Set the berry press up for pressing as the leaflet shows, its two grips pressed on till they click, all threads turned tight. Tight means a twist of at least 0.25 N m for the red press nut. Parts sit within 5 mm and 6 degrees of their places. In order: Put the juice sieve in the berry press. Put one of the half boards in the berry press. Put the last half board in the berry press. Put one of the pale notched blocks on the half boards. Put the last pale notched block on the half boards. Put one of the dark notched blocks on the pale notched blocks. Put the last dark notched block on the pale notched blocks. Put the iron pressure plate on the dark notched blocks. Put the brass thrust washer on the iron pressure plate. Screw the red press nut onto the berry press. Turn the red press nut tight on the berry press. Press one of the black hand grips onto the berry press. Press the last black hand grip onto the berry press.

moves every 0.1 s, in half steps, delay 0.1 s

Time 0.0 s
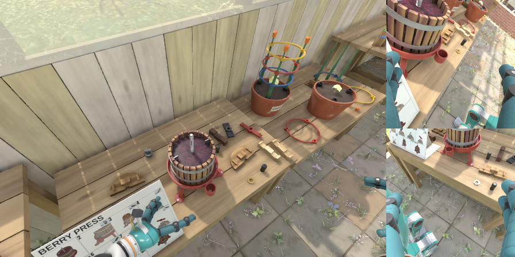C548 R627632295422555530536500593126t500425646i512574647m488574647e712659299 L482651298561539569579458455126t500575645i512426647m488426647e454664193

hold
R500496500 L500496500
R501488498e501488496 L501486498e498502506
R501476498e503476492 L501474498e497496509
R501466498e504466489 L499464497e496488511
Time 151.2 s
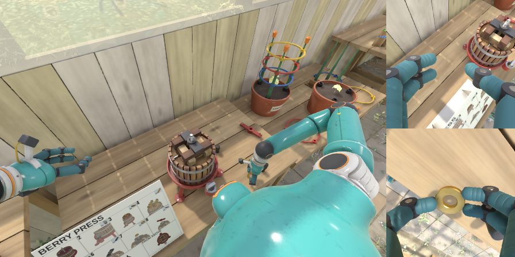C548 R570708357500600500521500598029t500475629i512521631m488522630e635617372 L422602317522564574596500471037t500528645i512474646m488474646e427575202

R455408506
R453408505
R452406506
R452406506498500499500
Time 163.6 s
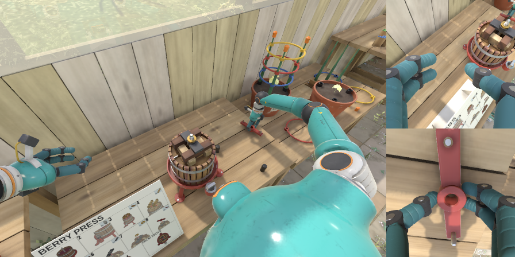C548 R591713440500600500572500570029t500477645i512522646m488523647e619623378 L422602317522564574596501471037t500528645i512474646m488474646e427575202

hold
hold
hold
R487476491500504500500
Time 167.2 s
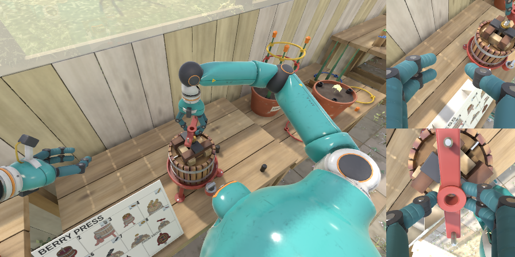C548 R499632367500600499598500478028t500477645i512522646m488523647e571586381 L422602317522564574596500471037t500528645i512474646m488474646e427575202

R497512498
R498512496
R498508499
R500508500
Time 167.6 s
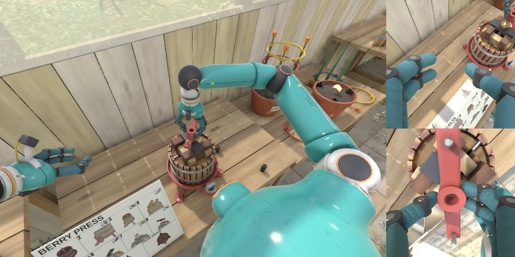C548 R498634367500600500598500478028t500477645i512522646m488523647e570587381 L422602317522564574596500471037t500528645i512474646m488474646e427575202

R500510500
R500510500
R500508500
hold
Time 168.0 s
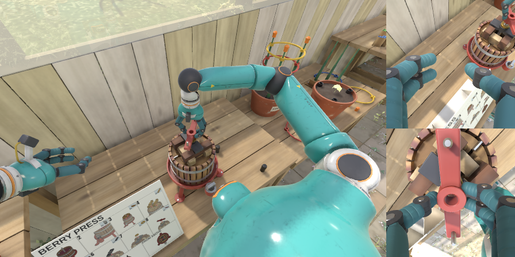C548 R498636367500600500598500478028t500477645i512522646m488523646e570588381 L422602317522564574596500471037t500528645i512474646m488474646e427575202

hold
hold
hold
R501502498501524498500
R501500498501552498500
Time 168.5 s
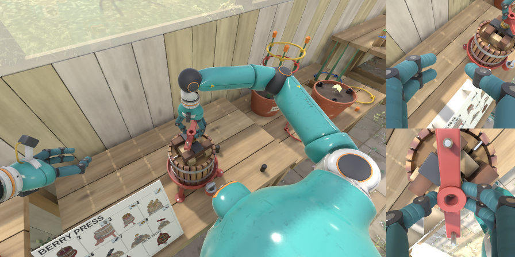C548 R498636367501600501596499472028t500476645i512522646m488523646e570588381 L422602317522564574596500471037t500528645i512474646m488474646e427576202

R500500500500572500500
R500500500498584499500
R500500500498590499500
R500500500498588499500
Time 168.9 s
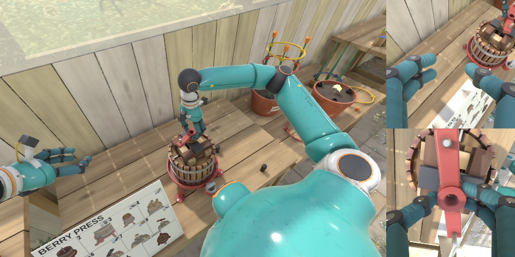C548 R498636367502600500564499423028t500477645i512522646m488523646e570587381 L422602317522564574596500471037t500528645i512474646m488474646e427575202

R500500500500578500500
R500500500500562500500
R500500500500536500500
R500500500500514500500
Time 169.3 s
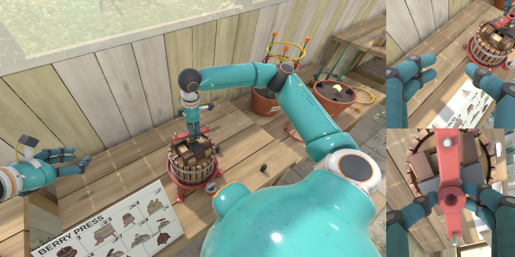C548 R499637367501600500524500403028t500477645i512522646m488523646e571586381 L422602317522564574596500471037t500528645i512474646m488474646e427575202

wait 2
R500502500t500520493i500485495m500484495
Rt500507498i500495499m500494499
Rt500499500i500501500m500501500
Rt500498500i500502500m500502500
Rt500497500i500503500m500503500
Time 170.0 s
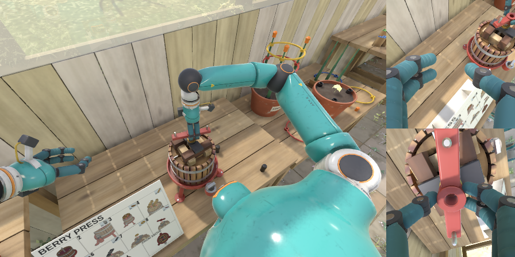C548 R499637367501600500523500403033t500474645i512524646m488525647e571586381 L422602317522564574596500471037t500528645i512474646m488474646e427575202

Rt500496500i500504500m500504500
Rt500488500i500512500m500512500
Rt500481500i500519500m500519500
Rt500475500i500525500m500524500
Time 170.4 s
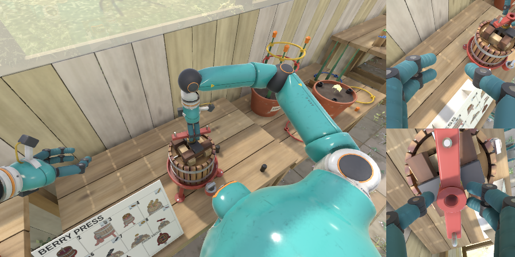C548 R499637367501600500523500403054t500463645i512534647m488535647e571586381 L422602317522564574596500471037t500528645i512474646m488474646e427575202

Rt500473500i500528500m500527499
Rt500473500i500528500m500528499
Rt500482500i500523499m500523499
Rt500489500
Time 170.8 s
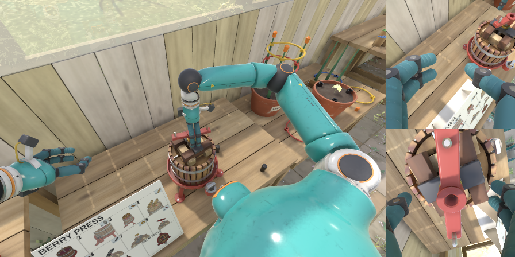C548 R499637367501600500523500403120t500431646i512568647m488568647e571586381 L422602317522564574596500471037t500528645i512474646m488474646e427575202

Rt500494500
hold
hold
hold
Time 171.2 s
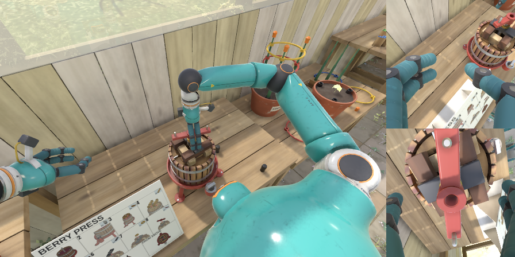C548 R499637367501600500523500403126t500425646i512574646m488574646e571586381 L422602317522564574596500471037t500528645i512474646m488474646e427575202

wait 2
R500500500496500499500
R500498500491500499500
R500496500488500497500
R501492503483500496500
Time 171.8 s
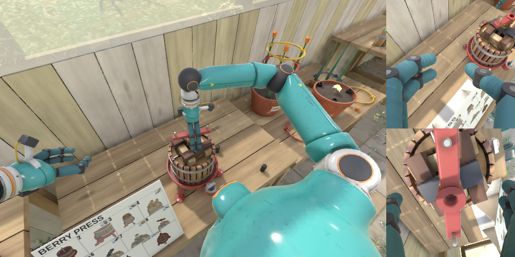C548 R499637367502600496523495403126t500425646i512574646m488574646e571586381 L422602317522564574596500471037t500528645i512474646m488474646e427575202

R501490506476500496500
R503490507475500495500
R505492506475500495500
R507490507475500495500
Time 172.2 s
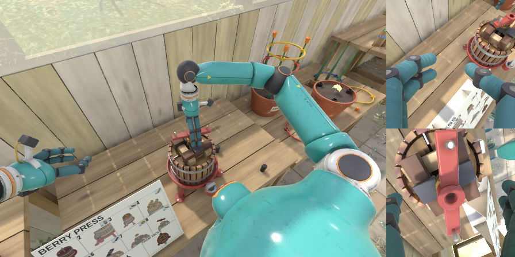C548 R499634368505598479522478405126t500425646i512574646m488574646e570589381 L422602317522564574596500471037t500528645i512474646m488474646e427575202

R510490507477500494500
R514490505479500495500
R519494503485500497500
R526494501491500499500
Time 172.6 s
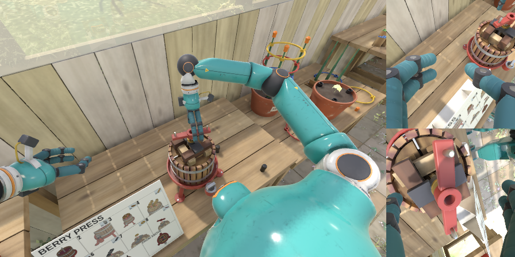C548 R502632368509592463521462410126t500425646i512574646m488574646e570591382 L422602317522564574596500471037t500528645i512474646m488474646e427575202

R540496491
R553498478498500499500
R552500455
R538498434e538490504
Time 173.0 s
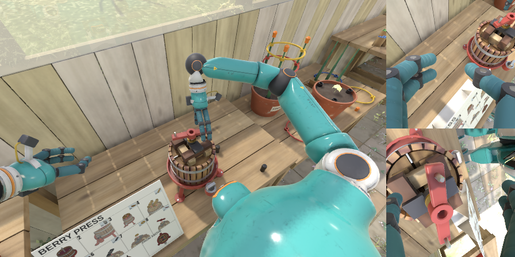C548 R511632365509591460521459411126t500425646i512574646m488574646e580591384 L422602317522564574596500470037t500528645i512474646m488474646e427575202

R513498420
R490498416
R465498420
R443496435
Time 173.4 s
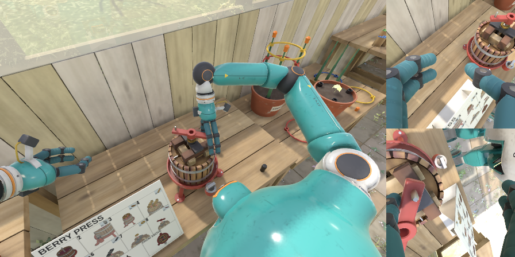C548 R512631348509592461521460411126t500423645i512574646m488574646e578589383 L422602317522564574596500471037t500528645i512474646m488474646e427575202

R426498459
R420498487t500502500
R424500516
R434500540t500500499
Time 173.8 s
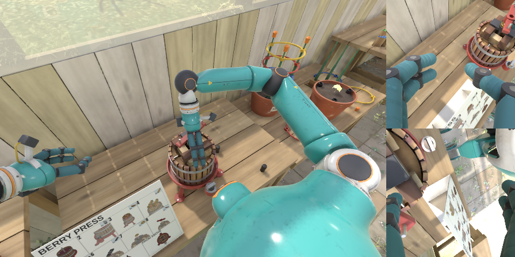C548 R497631342510591460521459411126t500427646i512574646m488574646e562589378 L422602317522564574596500471037t500528645i512474646m488474646e427575202

R456500562t500498499
R478498575t500497499
R509500576
R534500571t500497499
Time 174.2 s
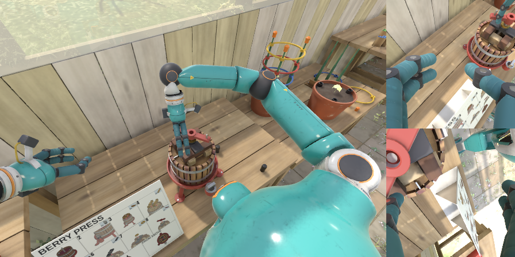C548 R489631355509591460521459411126t500426646i512574646m488574646e558589377 L422602317522564574596500471037t500528645i512474646m488474646e427575202

R557500555
R574498533
R582498505
R581496480
